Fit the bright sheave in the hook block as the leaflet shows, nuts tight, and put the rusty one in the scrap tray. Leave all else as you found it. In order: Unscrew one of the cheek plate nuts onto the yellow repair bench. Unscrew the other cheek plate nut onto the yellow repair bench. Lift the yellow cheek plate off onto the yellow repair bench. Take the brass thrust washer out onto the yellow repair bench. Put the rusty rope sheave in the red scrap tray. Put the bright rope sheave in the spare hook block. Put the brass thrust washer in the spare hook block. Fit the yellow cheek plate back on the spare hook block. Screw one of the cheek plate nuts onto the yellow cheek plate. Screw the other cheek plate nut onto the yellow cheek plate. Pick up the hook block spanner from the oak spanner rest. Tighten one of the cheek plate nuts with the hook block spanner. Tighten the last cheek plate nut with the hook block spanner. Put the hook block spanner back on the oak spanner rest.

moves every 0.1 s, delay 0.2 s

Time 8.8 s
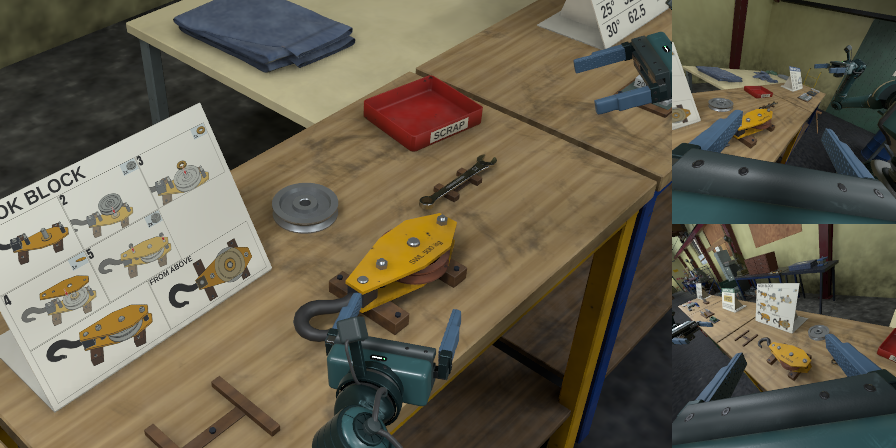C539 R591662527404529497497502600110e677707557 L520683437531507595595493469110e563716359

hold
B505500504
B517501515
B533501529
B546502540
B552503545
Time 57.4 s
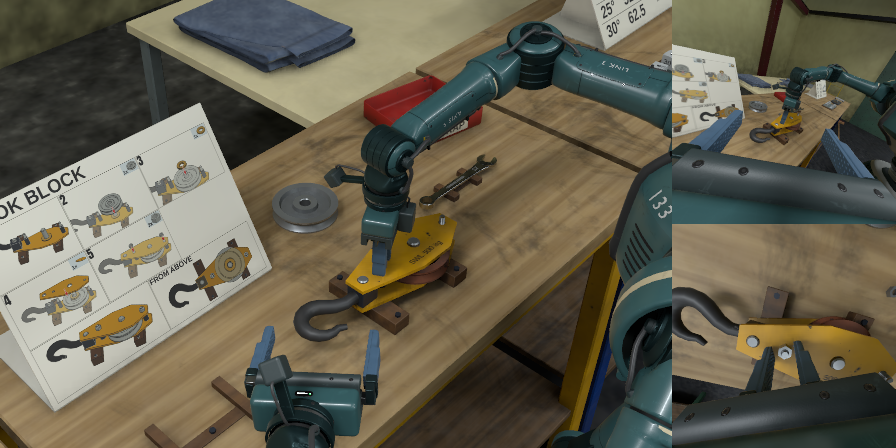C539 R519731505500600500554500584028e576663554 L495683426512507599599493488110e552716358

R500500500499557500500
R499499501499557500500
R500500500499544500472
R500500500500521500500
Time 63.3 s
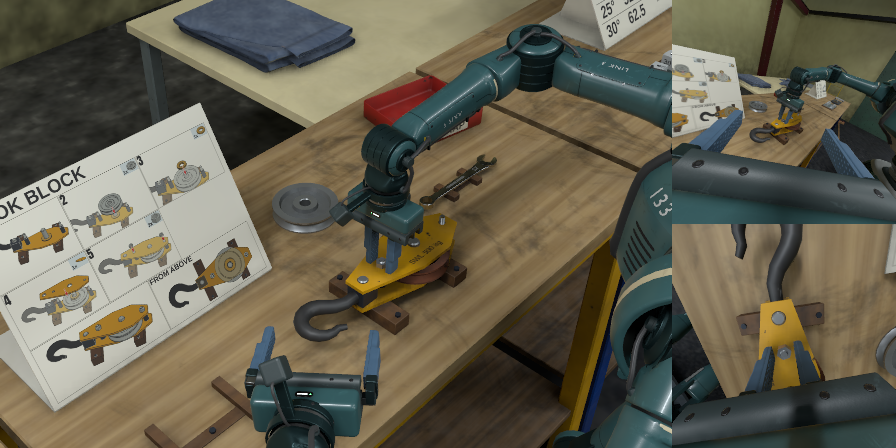C539 R519731505500600500446500584028e576665554 L495683426512507599599493488110e553715359

R500499500499557500500
R500499500499557500500
R500500500499557500500
R499500500499557501500
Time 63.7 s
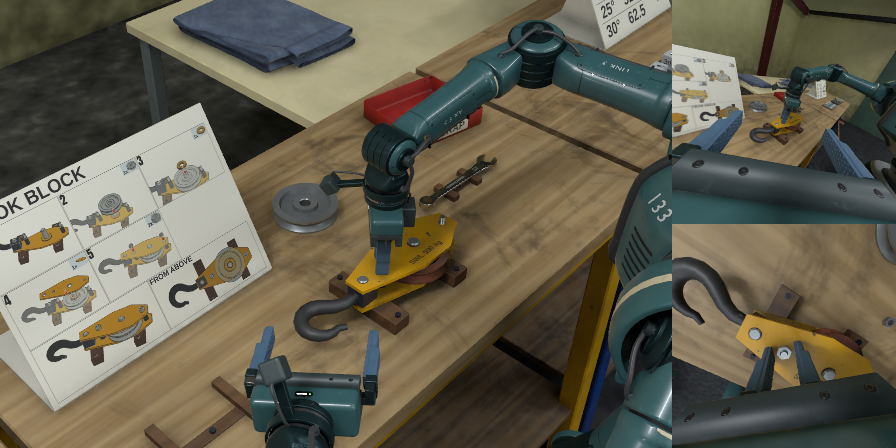C539 R519731506500600500519500598028e576663554 L495683426512507599599493488110e552716358

R500500500499557501500
R500500500499557500500
R500500500499557500500
R500500500500544500472
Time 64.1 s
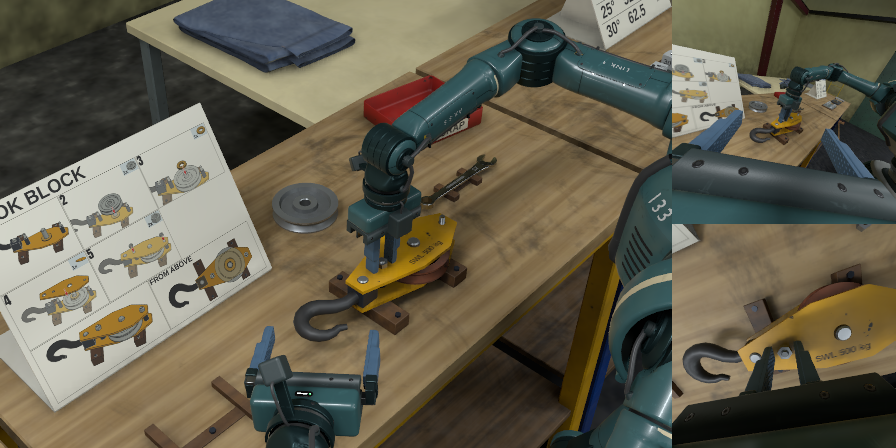C539 R519731506499600500588501548028e576662554 L495683426512507599599493488110e552717358

R500500500500521500500
hold
hold
hold
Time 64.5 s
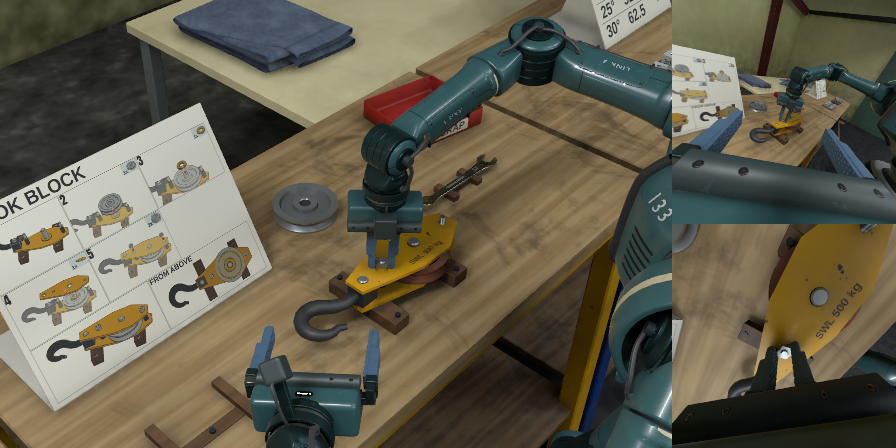C539 R519731506500600500600500499017e576662553 L495683426512507599599493488110e552717358

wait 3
R499500500500476500500
R499500500500452500500
R499500500501443500500
R499500500501442500500
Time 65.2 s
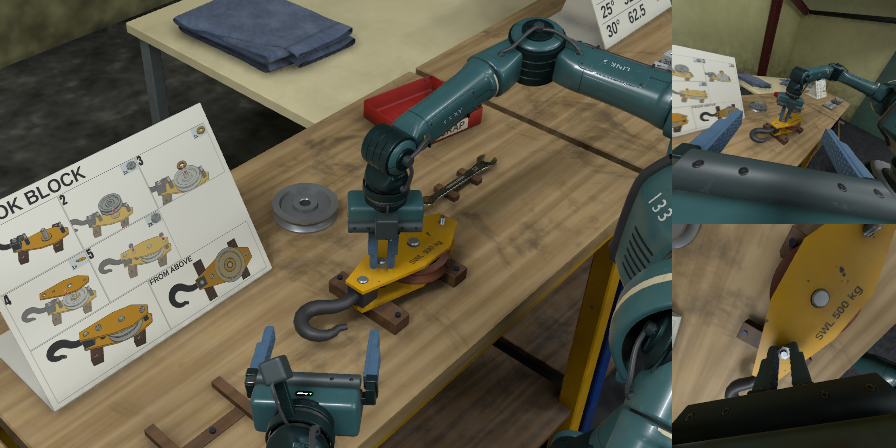C539 R519731506500600500597500523016e576662554 L495683426512507599599493488110e552717358

R499500500501442500500e500498500
R500500500501442500500
R500500500501442500500
R500500500502443500500
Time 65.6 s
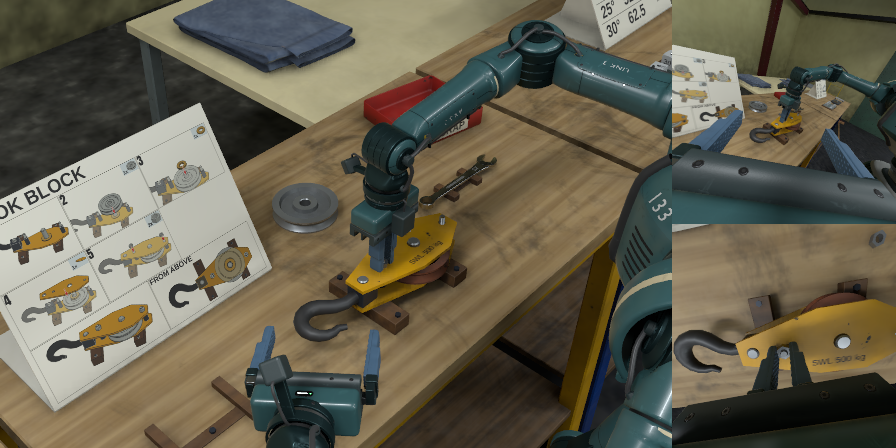C539 R519731506500600499544501590016e576662554 L495683426512507599599493488110e552716358

R500500500502443500500
R500500500502443499500
R500500500502443499500
R500500500501443500500
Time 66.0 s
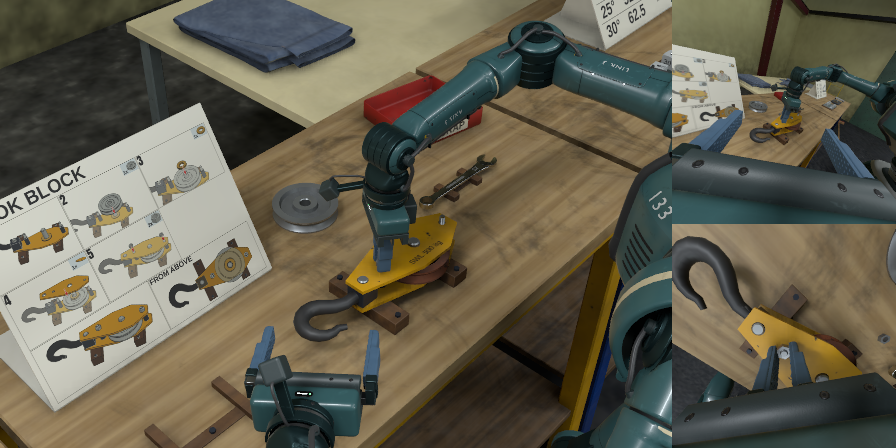C539 R519731506500600499459501591016e576664554 L495683426512507599599493488110e552716358

R500500500501443500500
R500500500501443500500
R500500500501443500500
R500500500502443500500
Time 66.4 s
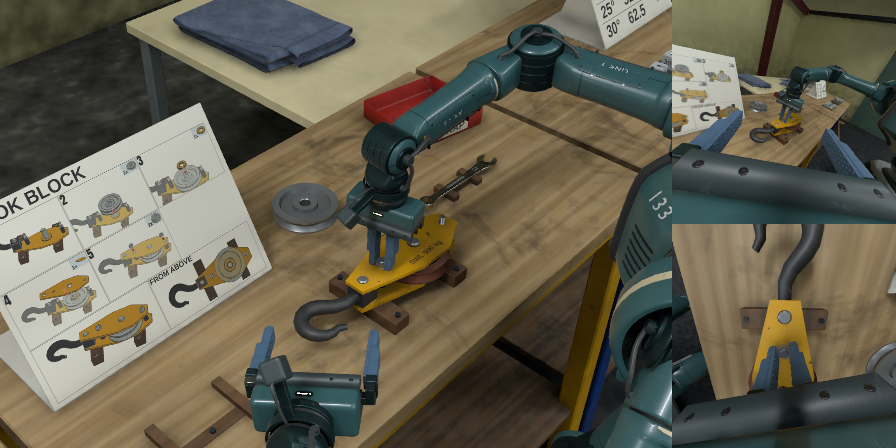C539 R519730506500600499402500517016e577665554 L495683426512507599599493488110e552716358

R500500500502443500500
R500500500501443500500
R500500500501443499500e501497500
R500500500501443499500 Le500499500
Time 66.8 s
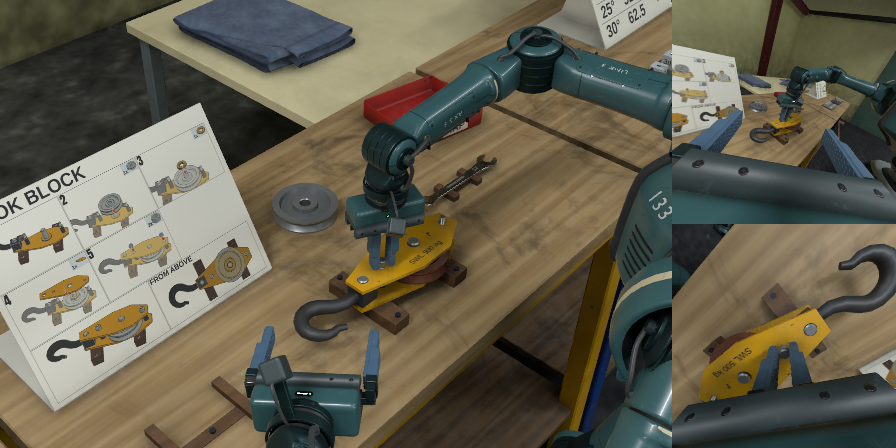C539 R519730506500600500417500444016e577666555 L495683426512507599599493488110e552716358

R500500500501443500500
R500500500501443500500
R500500500502442500500
R500500500502446500500
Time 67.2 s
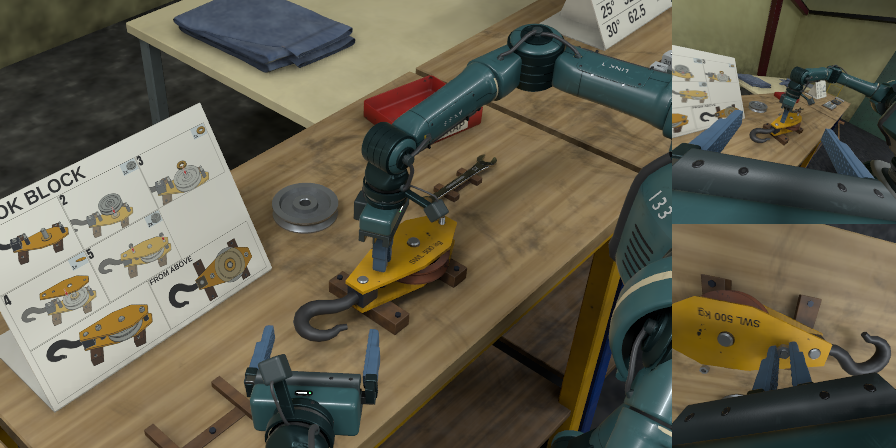C539 R519730506500600499489499401016e577665554 L495683426512507599599493488110e552716358

R500500500501468500500
R500501500501489500500
hold
hold
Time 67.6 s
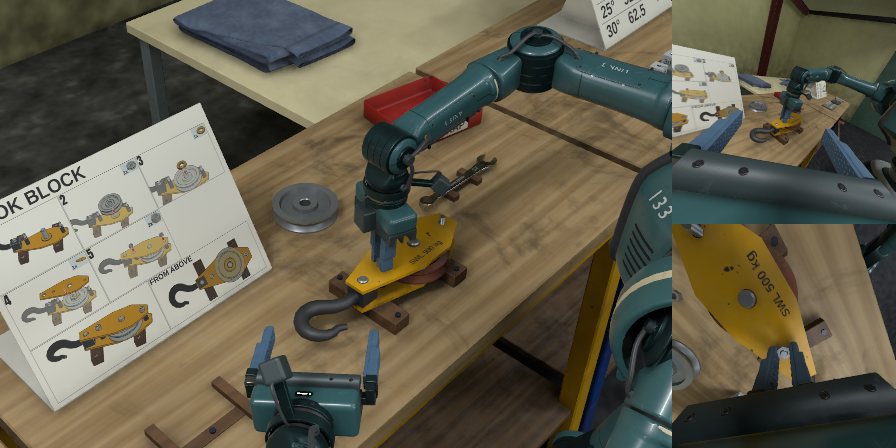C539 R519730506500600499549499413016e577666555 L495683426512507599599493488110e552716358

R500501500501500500512
hold
R500500500
hold
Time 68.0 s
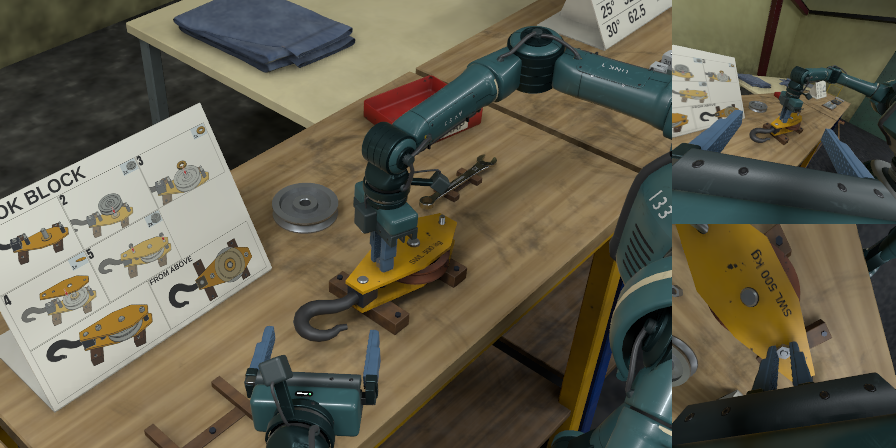C539 R519731506500600500550500413026e577666554 L495683426512507599599493488110e552716358

R500499500500504500500
R500500500500524500500
R500500500499546500500
R500500500499556501500
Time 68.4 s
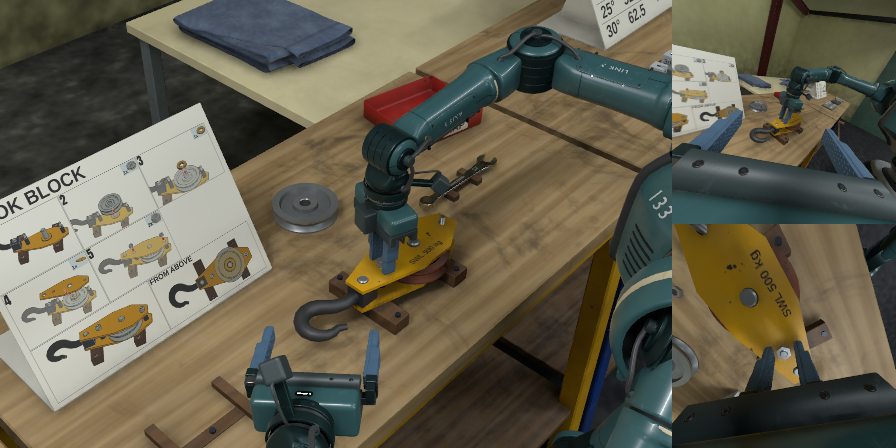C539 R519730506500600500543500410028e576666554 L495683426512507599599493488110e552716358

R500500501499557501500
R500500501499557500500
R500500500499557500500
R500500499499558501500
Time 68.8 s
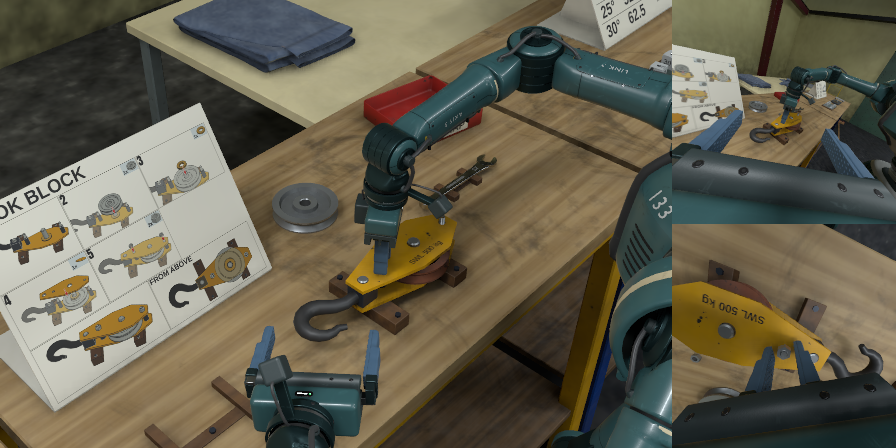C539 R519730506500600500452500412028e577666554 L495683426512507599599493488110e552716358

R500500500499557501500
R500500500499557500500e500495499
R500500500499557500500 Le500500500
R499499500500558501500e500499500
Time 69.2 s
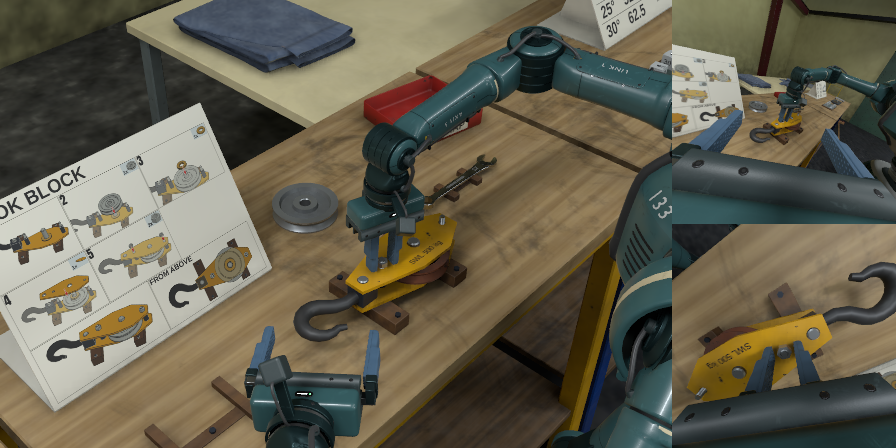C539 R519730506500600500405500469028e577665554 L495683426512507599599493488110e552717358

R500499500500557501500
R501502500499557500500
R499500500499557501500
R499500500499557501500e501494500
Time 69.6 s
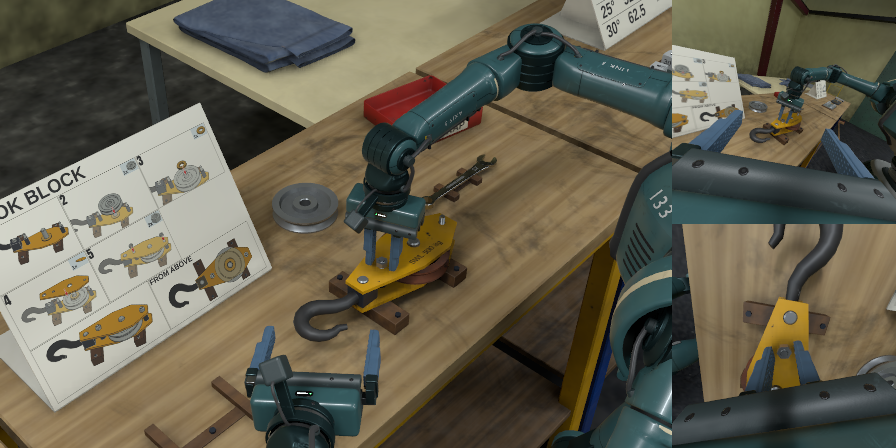C539 R519730506500600500416500554028e576665554 L495683426512507599599493488110e553716358

R500499501499557501500
R500499500499557500500
R500500500499557500500
R500500500499557500500
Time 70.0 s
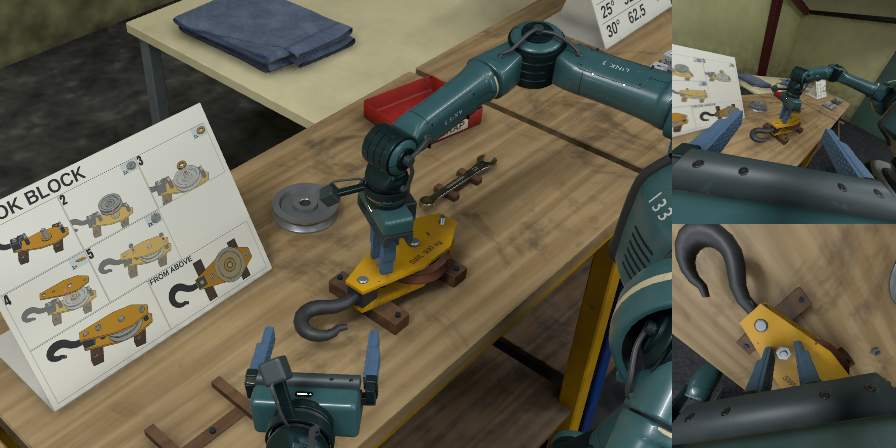C539 R519730506500600500487500599028e576663554 L495683426512507599599493488110e552716358

R500500500499557501500
R500500500499557501500
R500500500499557500500
R500500500499557500500
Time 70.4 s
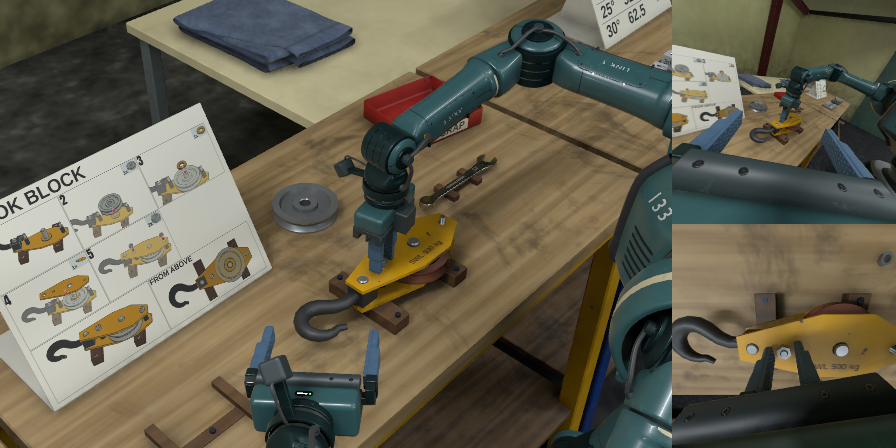C539 R519730506499600500568501574028e577662554 L495683426512507599599493488110e552716358

R500500500500553500472
R500500500500532500500
R500500500500511500500
hold
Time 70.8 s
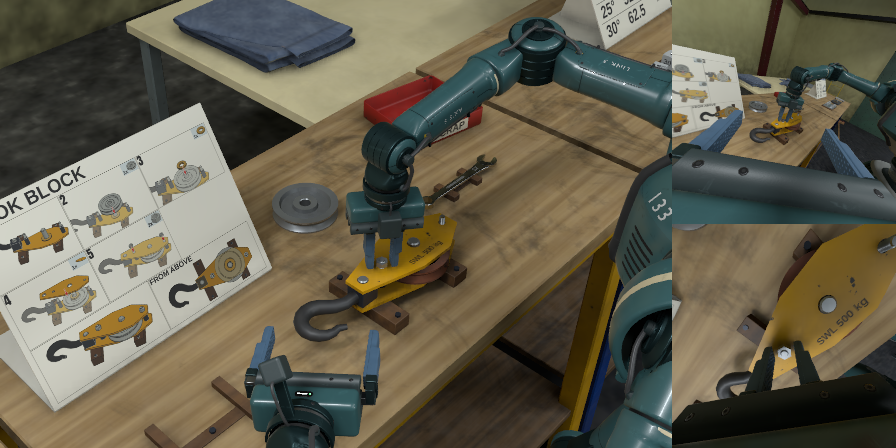C539 R519730506500600500600500503020e576662554 L495683426512507599599493488110e552716358

hold
hold
R500500500500476500500
R500500500500452500500
R500500500501443500500
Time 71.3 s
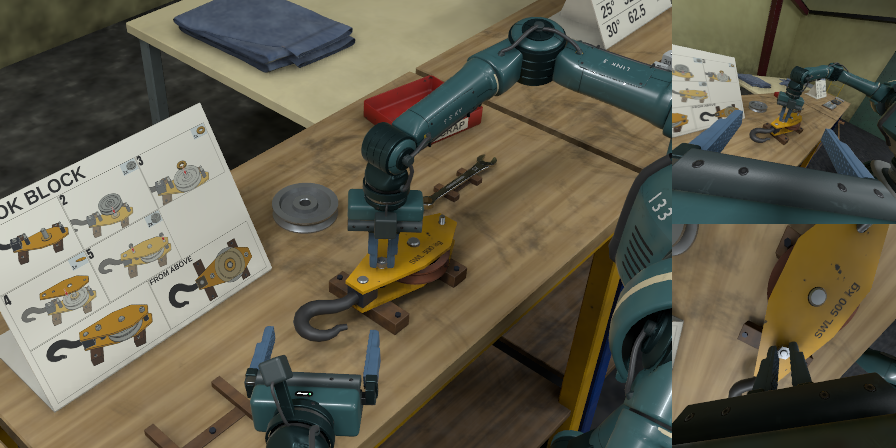C539 R519730506500600500600500504016e576662554 L495683426512507599599493488110e552716358

R500500500501443500500e500498500
R500500500501443500500
R500500500501443500500
R500500500502443499500
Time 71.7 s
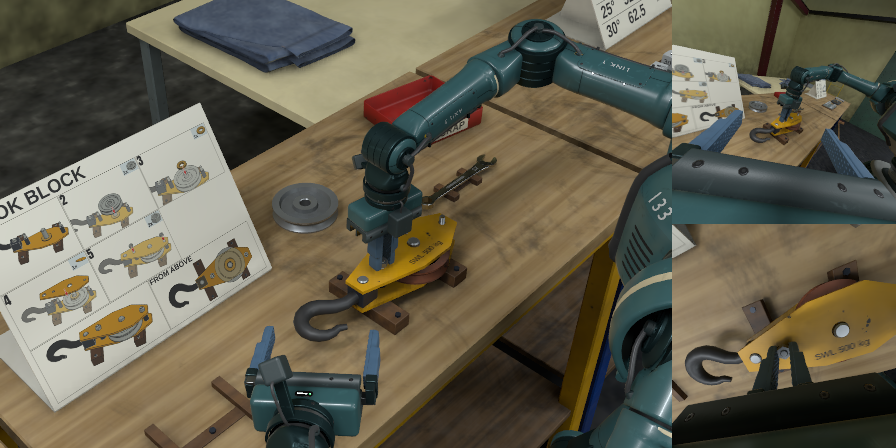C539 R519730506500600499563501578016e577662554 L495683426512507599599493488110e552716358

R500500500502443499500
R500500501501442500500
R500500501501443500500
R500500501502444500500
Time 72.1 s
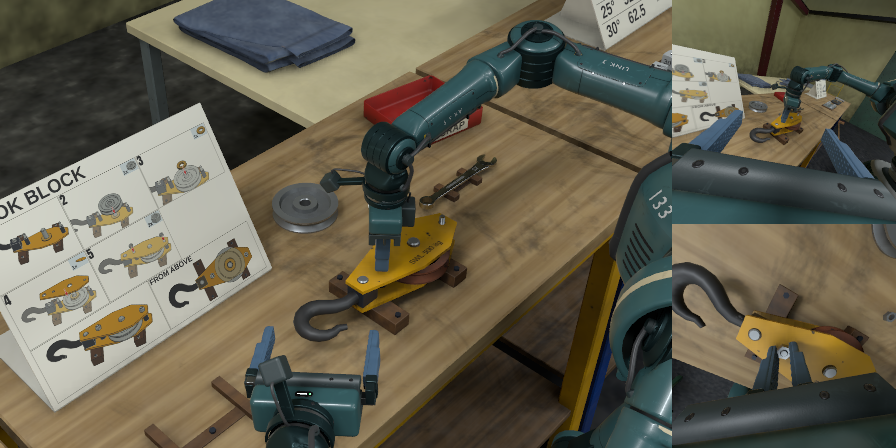C539 R519730506500600499469501595016e577664554 L495683426512507599599493488110e552716358

R500500501502443500500
R500500501502443500500
R500500501502442500500
R500500501502443500500
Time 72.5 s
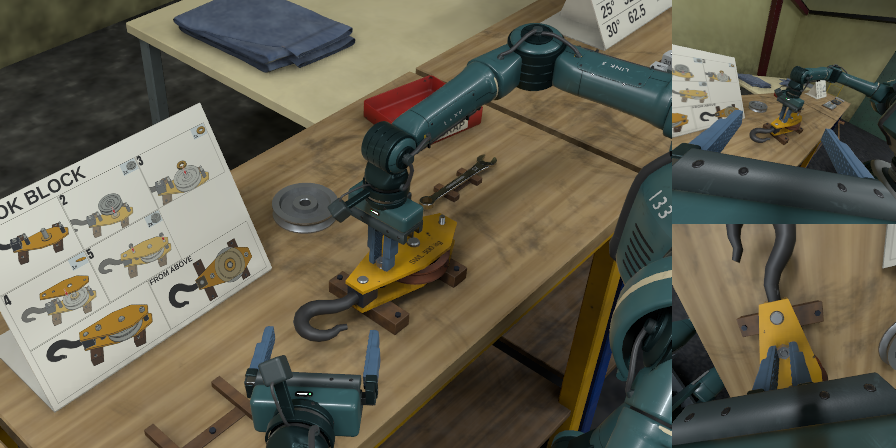C539 R519730506500600499408500538016e577665554 L495683426512507599599493488110e552716358

R500500501502443500500
R500500501501443500500
R500500501501443500500
R500500501502443500500
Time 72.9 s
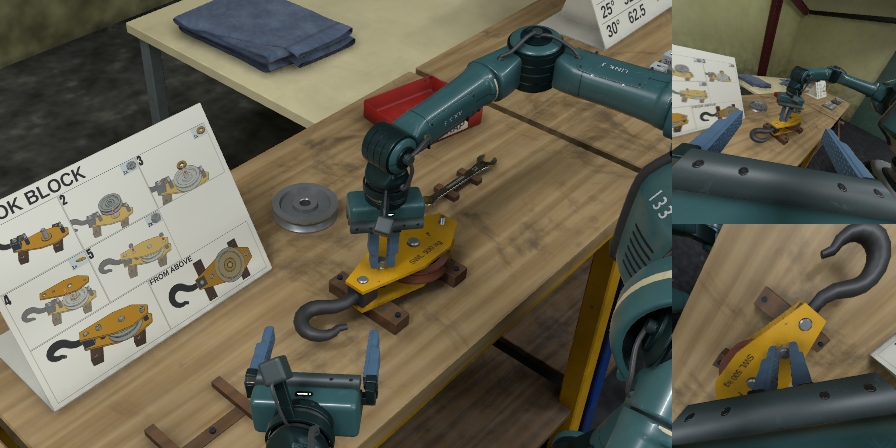C539 R519730506500600499407500464016e577666555 L495683426512507599599493488110e552716358

R500500501502443500500
R500500501502443500500e499498499
R500500501502443499500
R500500501502443499500
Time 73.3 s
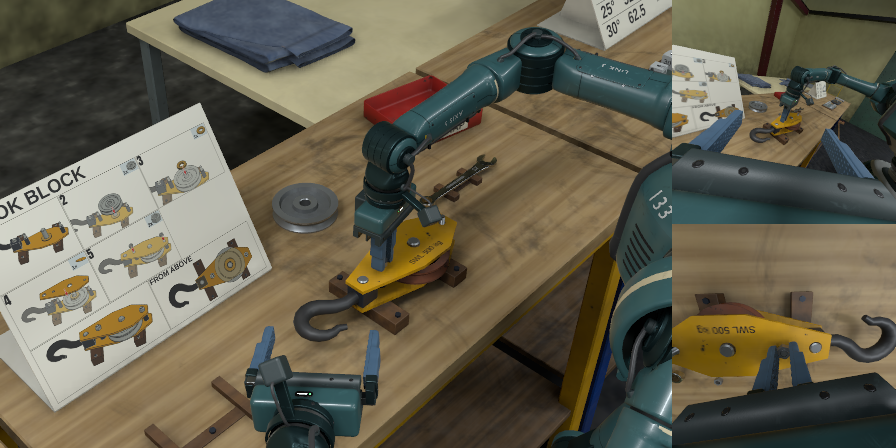C539 R519730506500600499468499405016e577666555 L495683426512507599599493488110e553716358

R500501500502447500500
R500501500501467500500
hold
hold
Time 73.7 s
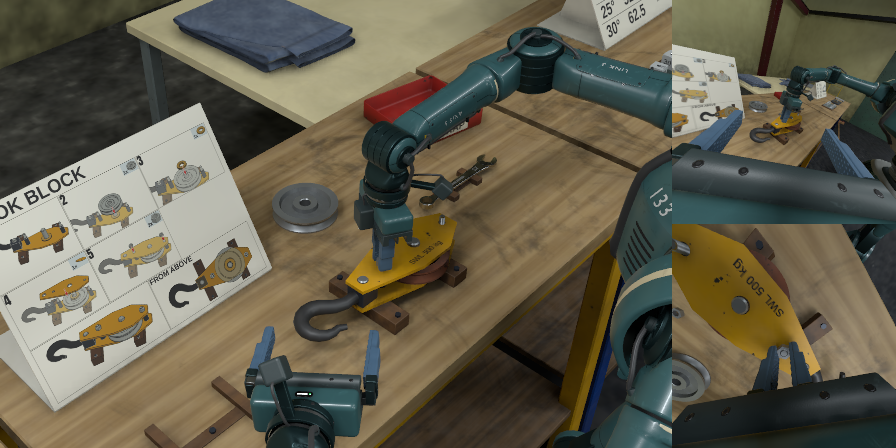C539 R519730506500600499546499411016e577666555 L495683426512507599599493488110e553715359

hold
R500501500501500500512
hold
hold
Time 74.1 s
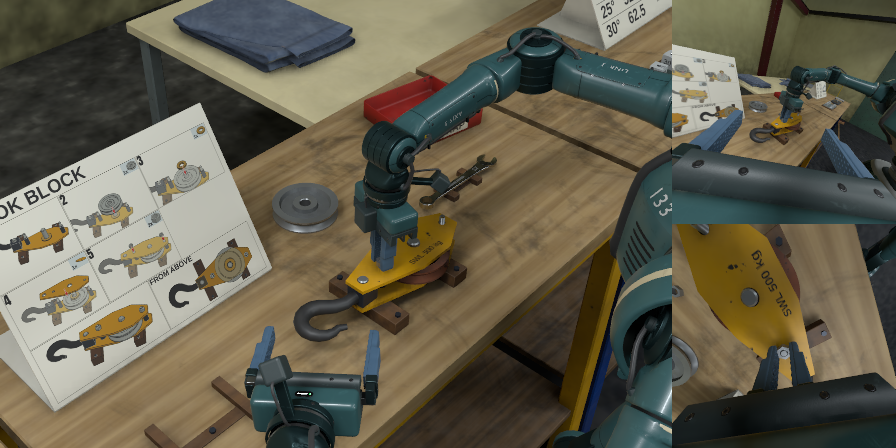C539 R519730506500600500549500413020e577666555 L495683426512507599599493488110e553715359

hold
R500499500500513500500
R500499500499535500500
R499500500499549501500
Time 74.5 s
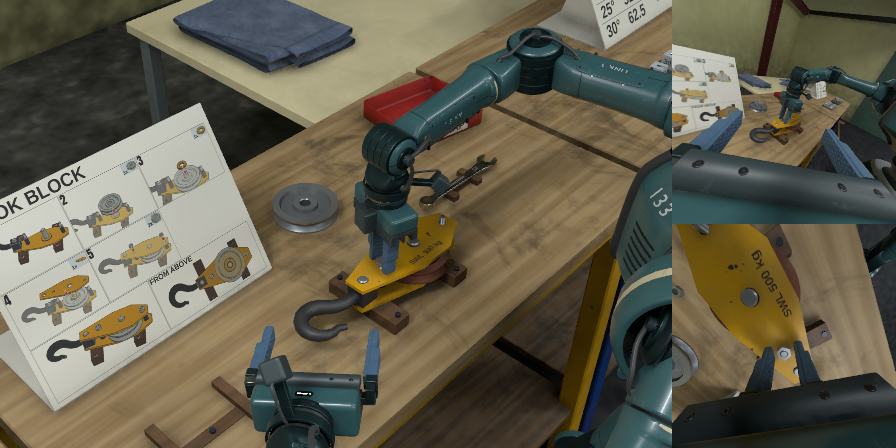C539 R519730506500600500535500406028e577666554 L495683426512507599599493488110e553715358

R500500500499554501500
R500500500499555500500
R500500500499555500500
R500500500499555501500
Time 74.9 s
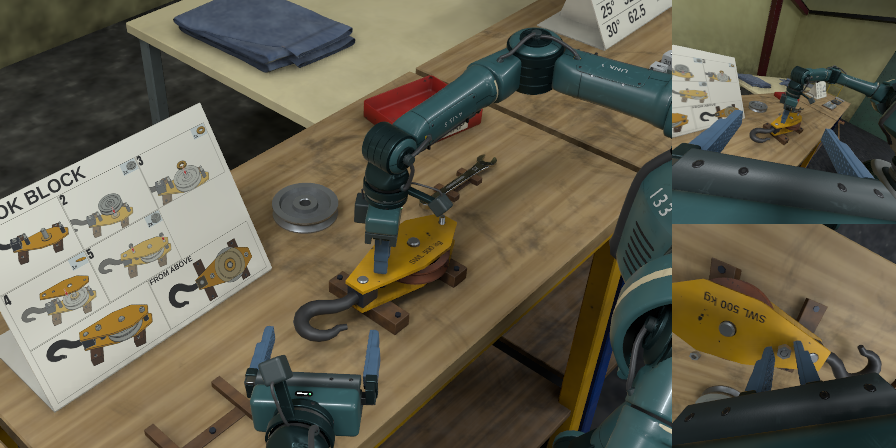C539 R519730506500600500465500406028e577666555 L495683426512507599599493488110e553715358

R500500500500554501500
R500500500499554500500
R500500500499555500500e501496500
R500500500499555501500
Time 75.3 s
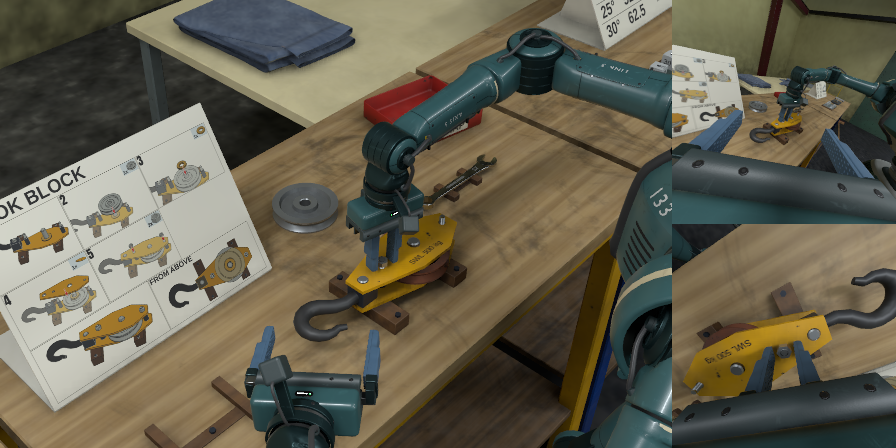C539 R519730506500600500407500463028e577667554 L495683426512507599599493488110e553715358

R500500500499555501500
R500500500499555500500
R500500500499554500500
R500500499499554500500
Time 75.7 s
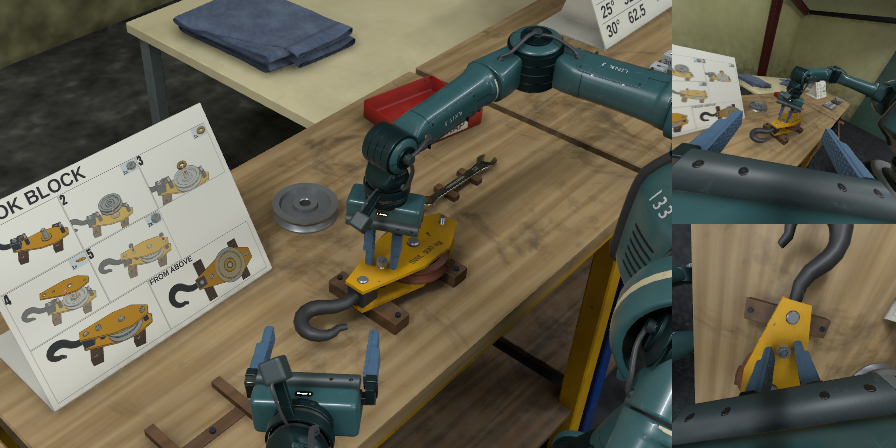C539 R519730506500600500411500545028e577666554 L495683426512507599599493488110e552716358

R500500500499555501500
R500500500500555501500
R500500500500554500500
R500500500499554500500
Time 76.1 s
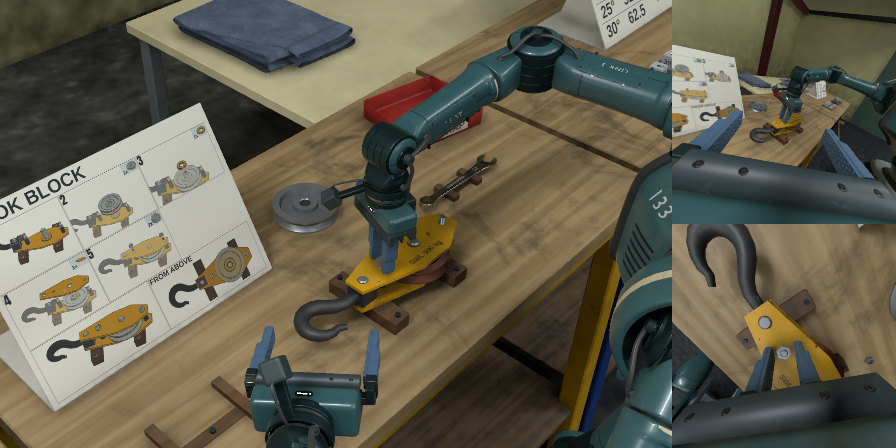C539 R519730506499600500473500596028e577665554 L495683426512507599599493488110e552716358

R500500500499555501500
R500500500499543501500
R500500500500520500500
hold
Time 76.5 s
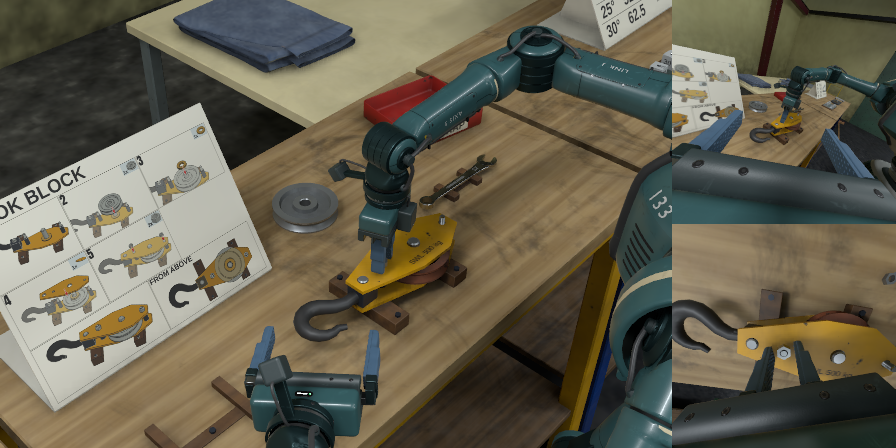C539 R519730506499600500547500588028e577665555 L495683426512507599599493488110e552716358

R500500500
R500500500500499500472
hold
R500500500
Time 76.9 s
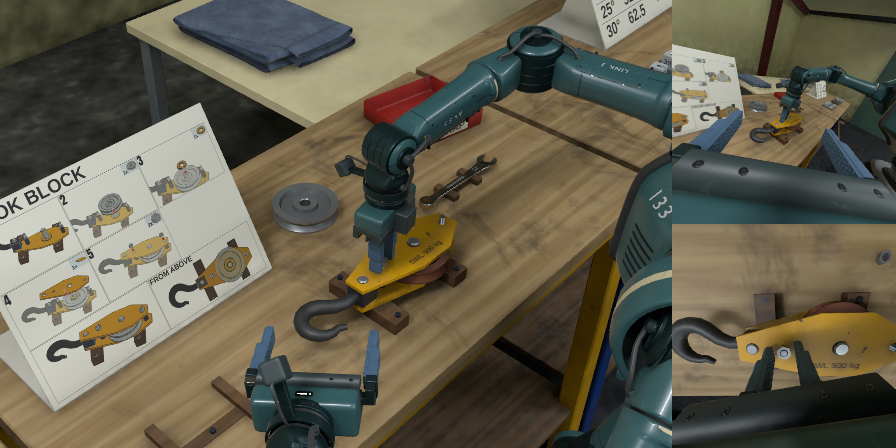C539 R519730506500600500551500586023e577665554 L495683426512507599599493488110e552716358

hold
hold
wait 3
R500500500500477500500e500496500
R500500500500454499500
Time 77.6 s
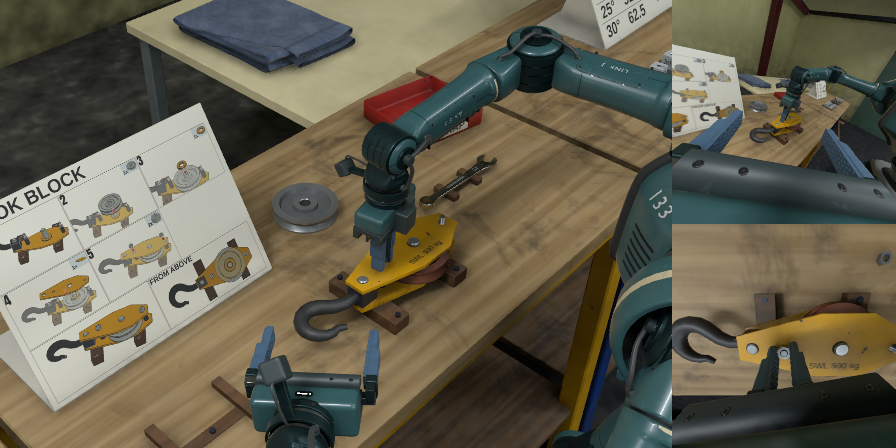C539 R519730506500600500551500586016e577665554 L495683426512507599599493488110e552716358

R500500500501446499500
R500500500501446500500
R500500501501446500500
R500500501501445500500
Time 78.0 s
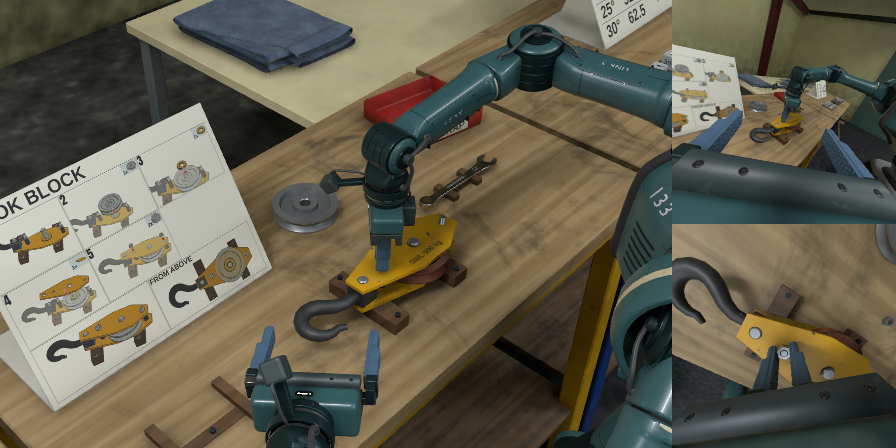C539 R519730506500600499477501597016e577665554 L495683426512507599599493488110e553715358

R500500501502445500500
R500499501502446500500
R500499501502445500500
R500499501502445500500
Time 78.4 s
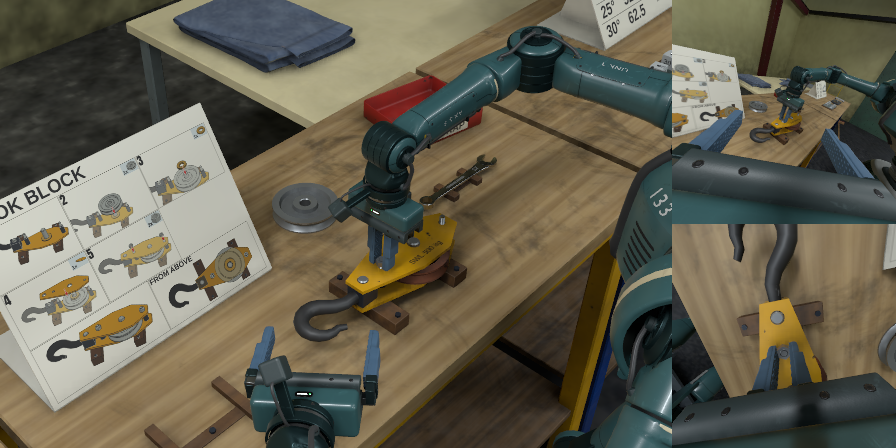C539 R519730506500600499412500548016e577666555 L495683426512507599599493488110e553715358

R500499501502445500500
R500499501502445500500
R500499501502445500500
R500499501501445500500
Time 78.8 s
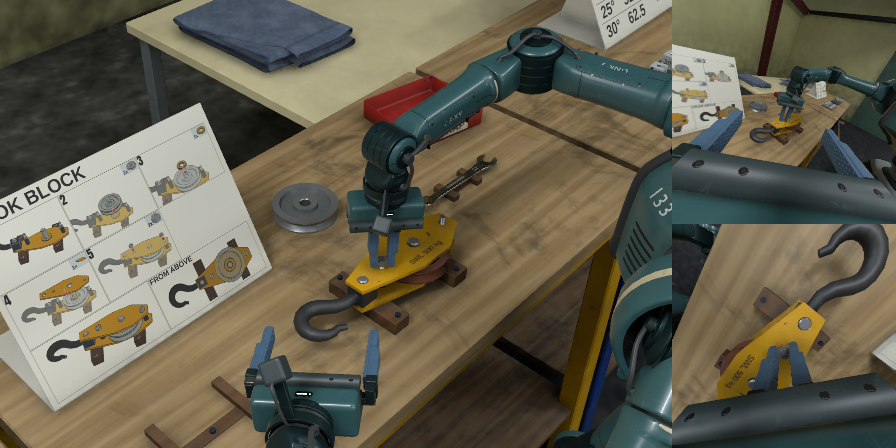C539 R519730506500600499410499457016e577666555 L495683426512507599599493488110e553715359

R500499501501445500500
R500499501502445500500
R500499501502446500500
R500499500502446499500
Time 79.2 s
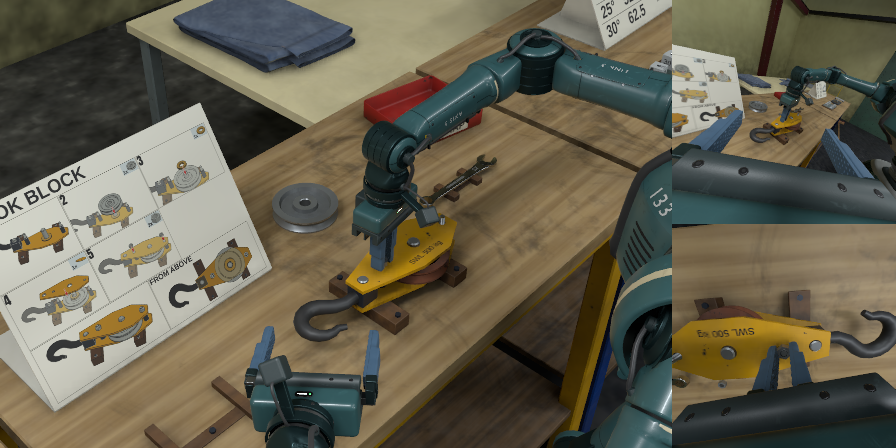C539 R519730506499600499471499404016e577667555 L495683426512507599599493488110e553715358

R500499500502445499500
R500499500501449500500
R500497500501468500500
R500495500501489500500
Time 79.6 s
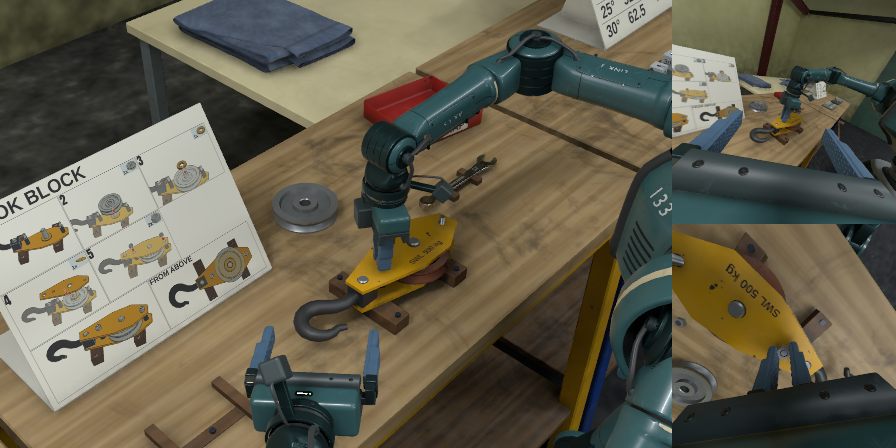C539 R519729506500600499545500411016e577667555 L495683426512507599599493488110e553715359

hold
hold
hold
R500495500
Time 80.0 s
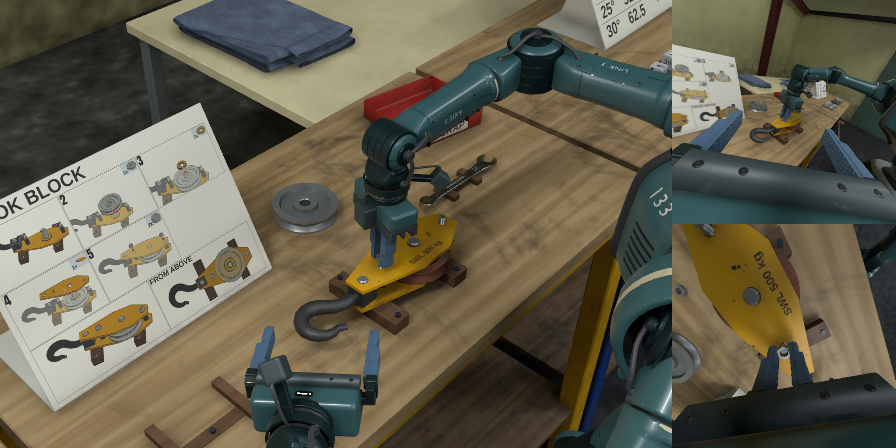C539 R519728506500600500549500413016e577666555 L495683426512507599599493488110e553715358

R501489499500501500500
R502486494500506500500e499489498
R505487486500514500500
R510498472499528500500
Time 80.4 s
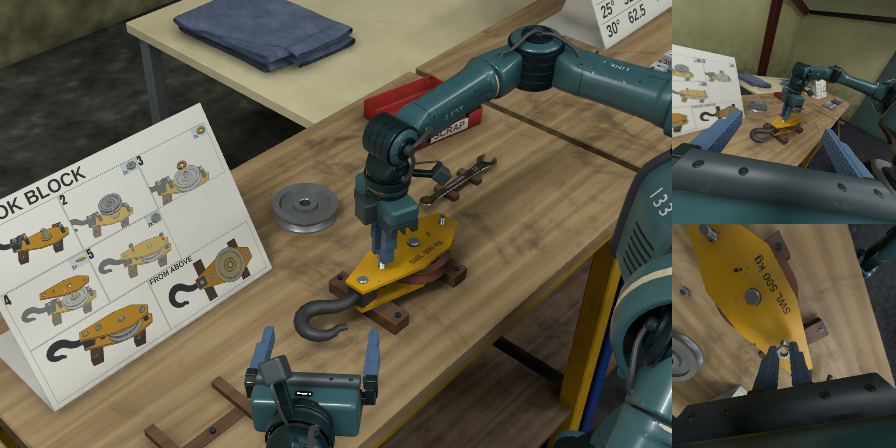C539 R519724505500600500546500411016e577664554 L495683426512507599599493488110e553715359

R514509462499540500500
R517517457499545500500
R516520459499547500500
R514528464499548500500
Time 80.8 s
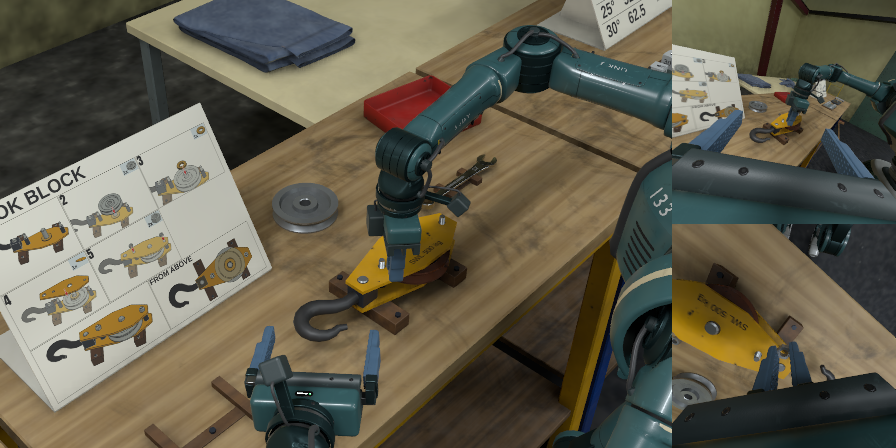C539 R525727490500600500493500400016e573664549 L495683426512507599599493488110e553715359

R511535472499546501500
R508535480499539501500
R505532487500530500500
R502524493500517500500
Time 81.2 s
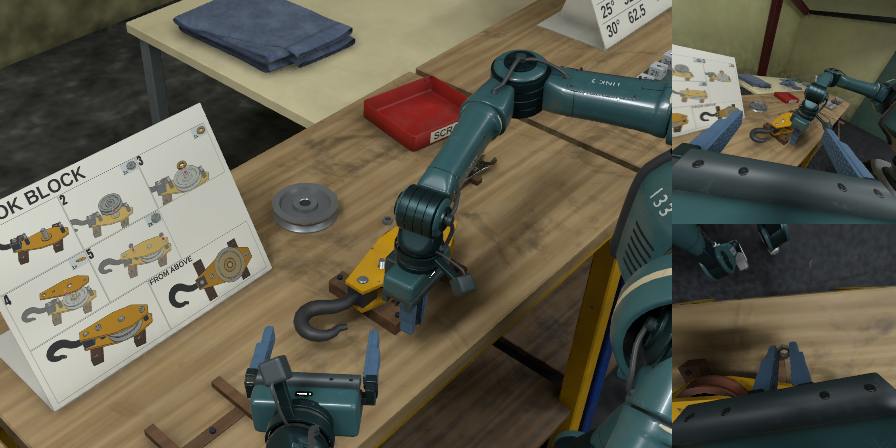C539 R531741477500600500432500426016e569672541 L495683426512507599599493488110e553715358

R501517497500506500500
R500511500
R500506501500501501500
R500505501
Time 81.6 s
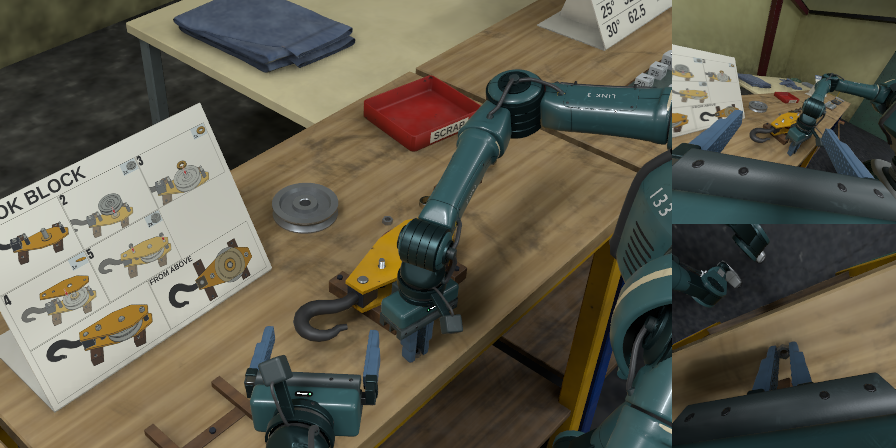C539 R531748475500600500422500438016e568676539 L495683426512507599599493488110e553715358

R500505501500500500500
hold
hold
R500503501500500500510
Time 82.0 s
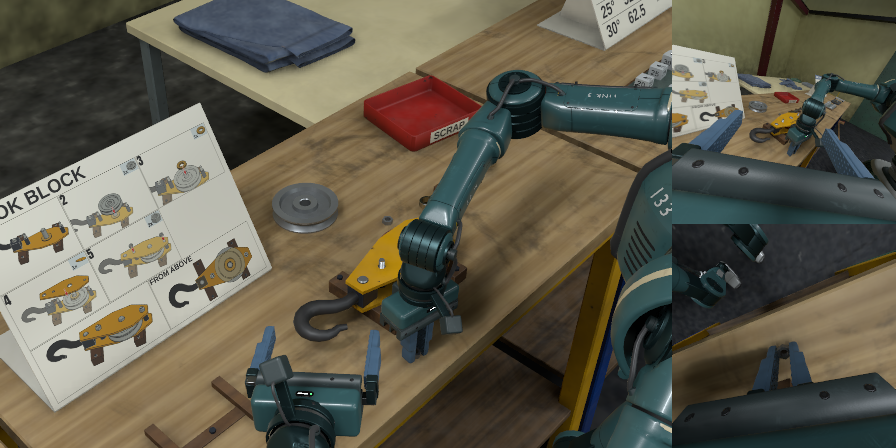C539 R531748475500600500421500438016e568676539 L495683426512507599599493488110e553715359

R500501501500500500516
hold
hold
hold
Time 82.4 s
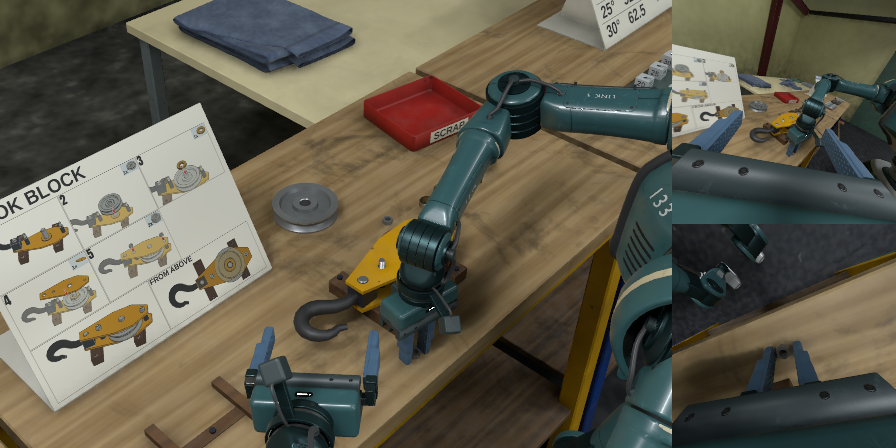C539 R531748475500600500421500439032e568676539 L495683426512507599599493488110e553715358

R501500501
R501496501
R500491500
R499482500
R500475501499501501500
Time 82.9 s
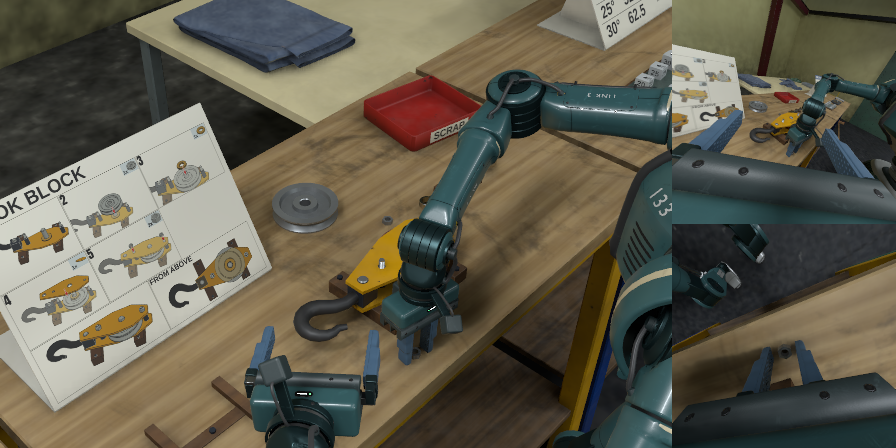C539 R531747475500600500421500439032e568675539 L495683426512507599599493488110e553715359

R500472507497508503500
R500473516494517505540
R500476529487529507540
R499479539482539509540
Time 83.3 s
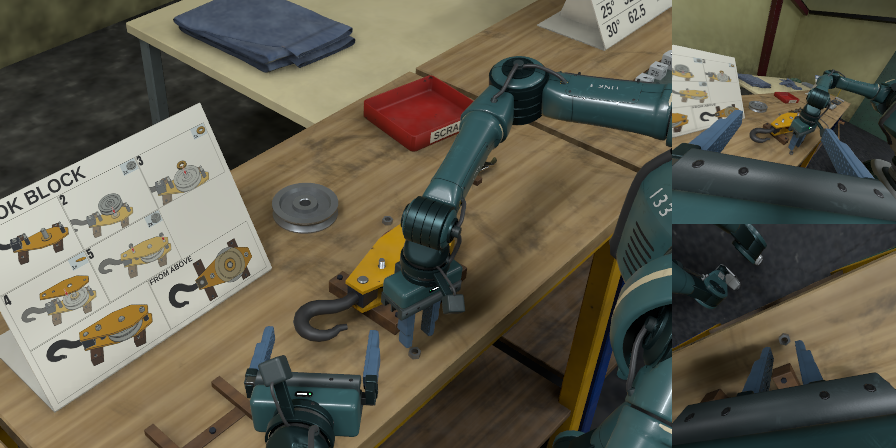C539 R531737477496600497416495446032e571670546 L495683426512507599599493488110e553715358

R500480544478543508540
R500480545474544506540e558508553
R500481546471544503540e563509546
R500485545470541501539e563513536
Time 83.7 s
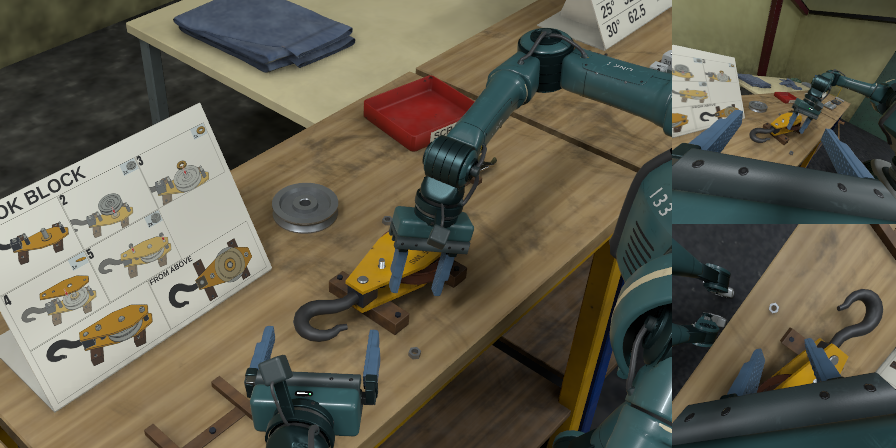C539 R531727495477594476403477506066e593671571 L495683426512507599599493488110e553715359

R499495538473533499500e551513523
R500505528479523498500
R499506517487514499500
R500503508494507500500
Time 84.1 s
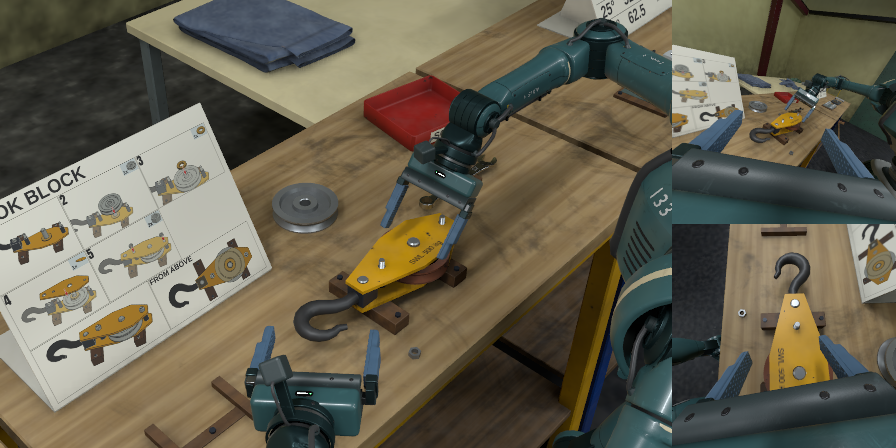C539 R530722513458580458423493564103e616677582 L495683426512507599599493488110e553715358

R500501503498502500500
hold
hold
hold
